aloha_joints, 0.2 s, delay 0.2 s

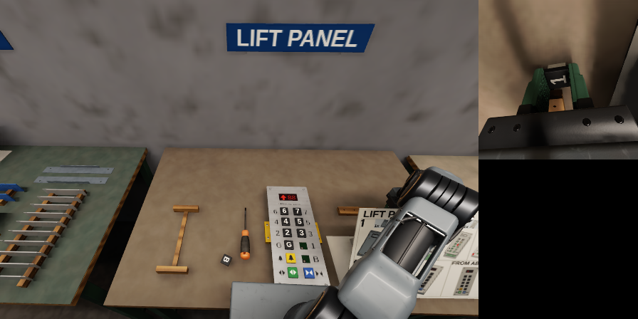R joints 45 63 67 -1 50 41, 466 -409 27, 0 -1 -100, -100 -7 0, 29. Torso joints 579. Base. Camera 21 170 758, 70 3 -72, 4 -100 0
[0.786, 1.097, 1.174, -0.009, 0.866, 0.718, 0.31, 0.579, 0.000, 0.000, 0.000]

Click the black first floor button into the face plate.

[0.774, 0.989, 1.258, -0.010, 0.890, 0.729, 0.00, 0.579, 0.000, 0.000, 0.000]
